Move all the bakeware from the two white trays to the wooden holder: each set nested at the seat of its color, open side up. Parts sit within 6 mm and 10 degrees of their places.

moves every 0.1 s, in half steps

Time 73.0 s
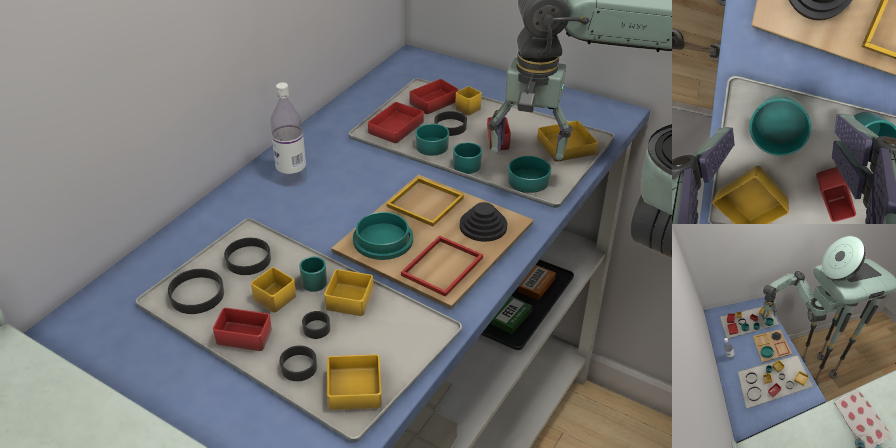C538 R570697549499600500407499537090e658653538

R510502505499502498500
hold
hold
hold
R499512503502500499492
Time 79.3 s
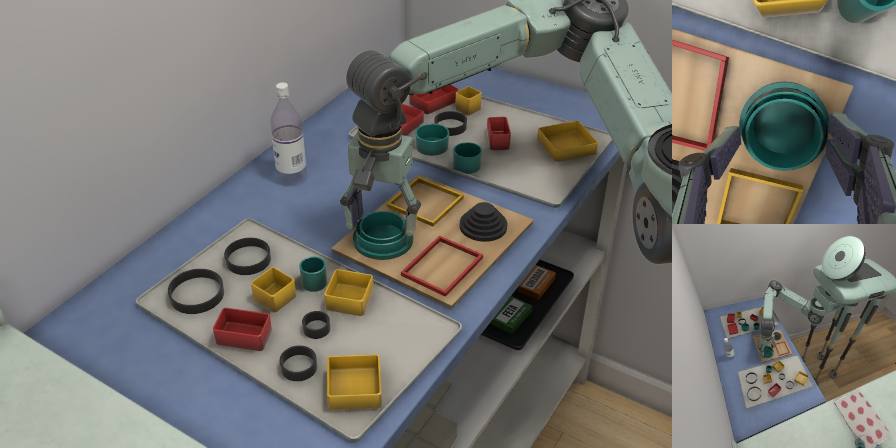C538 R507704512500600500408500538080e588644551

hold
R501490502
R501474506
R510466529500504500500
R525472564500508500500
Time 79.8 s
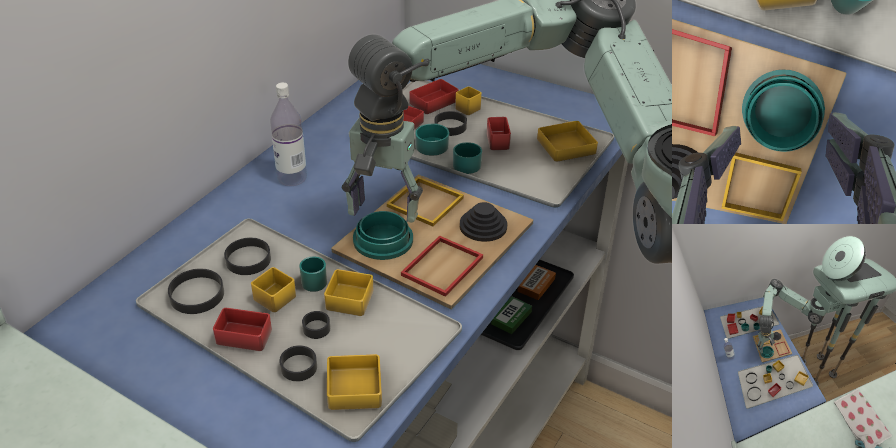C538 R508698516500600500408500540080e591642551

R533484590500510500500
R538494601500510500500
R539498600499510498500
R539498603500512500500
R538500601500512500500
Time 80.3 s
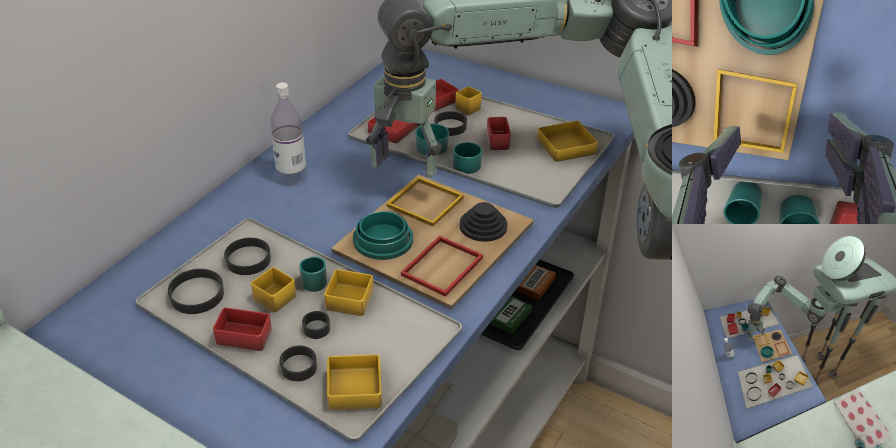C538 R519697544499600499413500549080e607645553

R538502601502512499500
R539500603502512499500
R539498603502510499500
R538500598502510499500
R533500590500510500500
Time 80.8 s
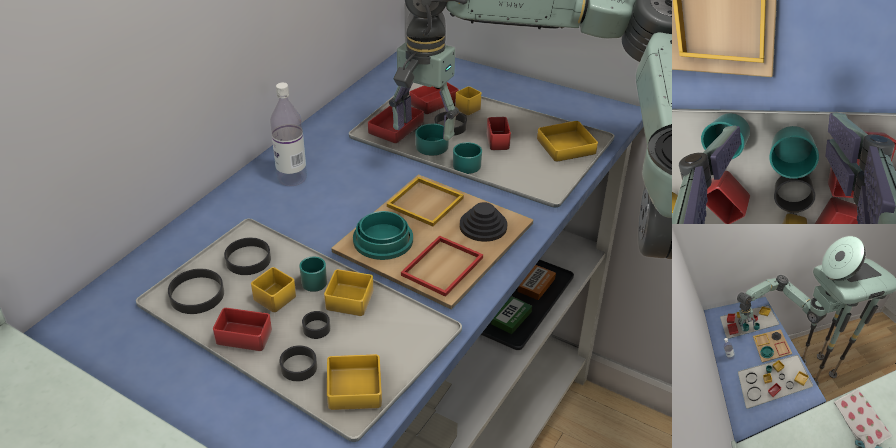C538 R529697571500600499418501558080e616648553

R525500569500508500500
R518500550502506499500
R509500527
hold
R500500500
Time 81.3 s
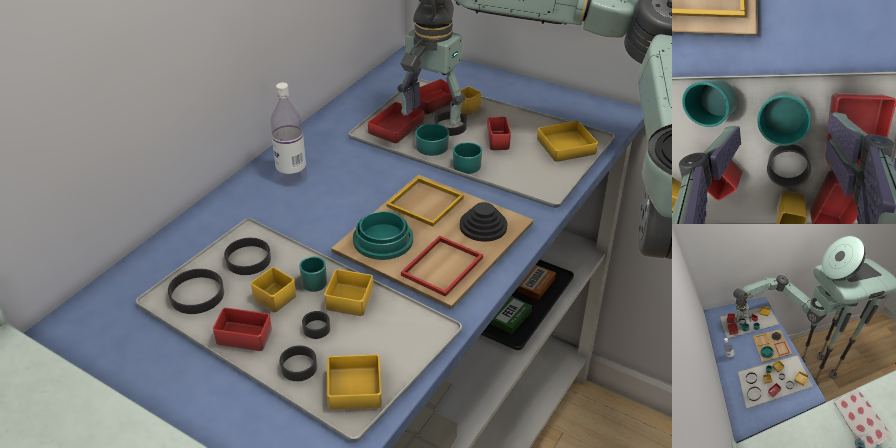C538 R532697580500600499420501561080e617649554

hold
hold
R500512500501500502493
R499526498503500501500
R500534500
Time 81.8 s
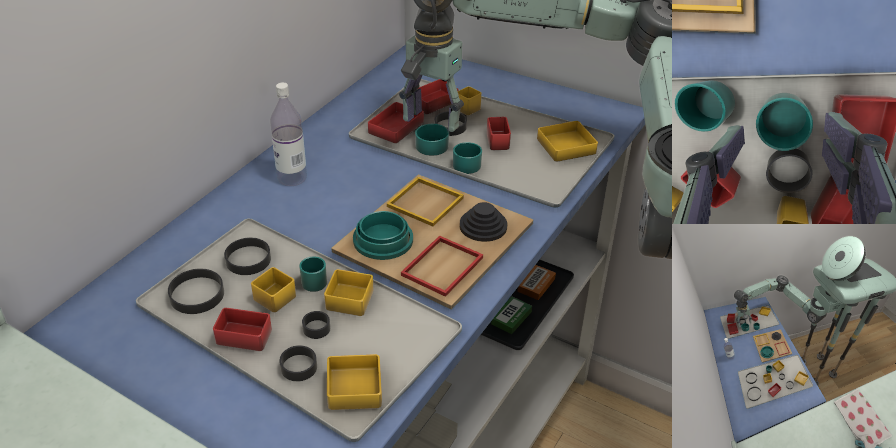C538 R532700580500600501420500561073e618650554

R498532501
R497526499
R499520498
R500510500
hold
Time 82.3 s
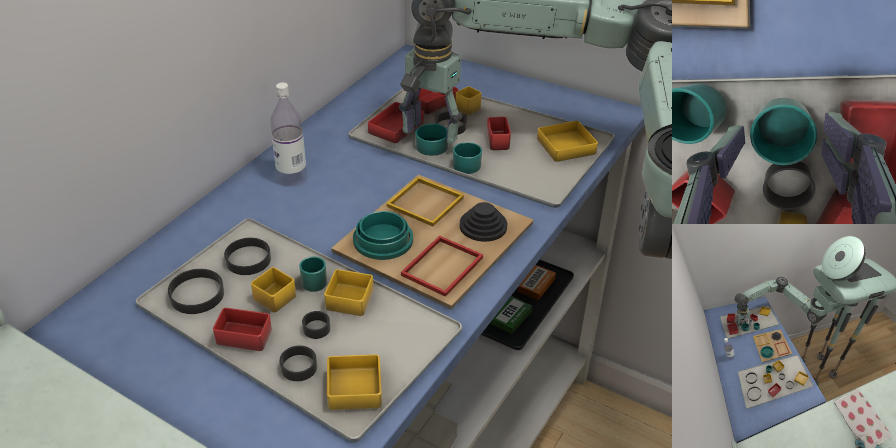C538 R532706580500600501420500561073e619653554

hold
hold
R500500500500500500480
hold
hold
hold
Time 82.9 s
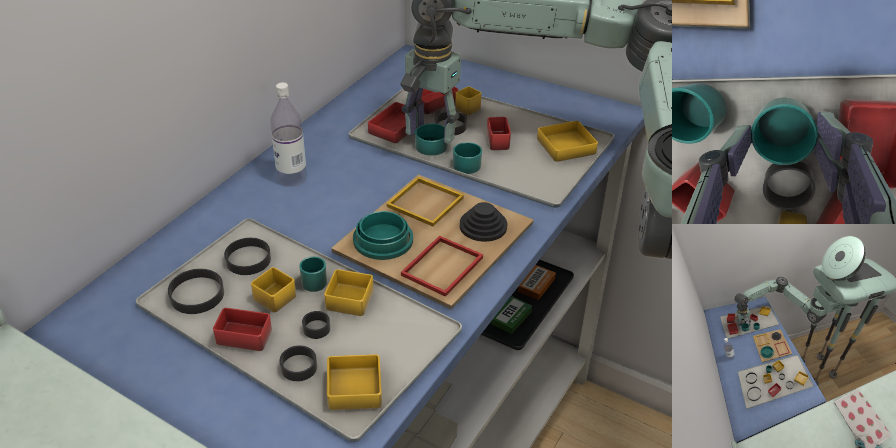C538 R532706580500600501420500561060e619653554

hold
hold
hold
R500500500500500500504
hold
